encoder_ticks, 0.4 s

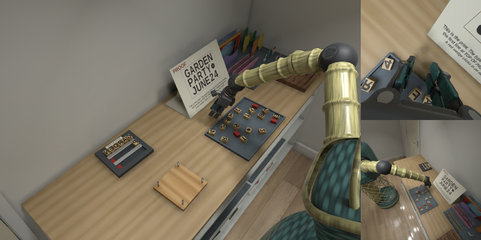R joints 133 50 5 89 -33 -29 -43, 790 -583 89, 33 19 -92, 51 -86 1, 38. Torso joints 697. Base. Camera 124 343 1149, 50 -50 -71, -70 -71 1
3564,2617,2108,3060,1677,1718,1556,38,697,0,0,2048

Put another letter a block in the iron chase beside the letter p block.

3601,2662,2040,3053,1689,1756,1593,38,697,0,0,2048
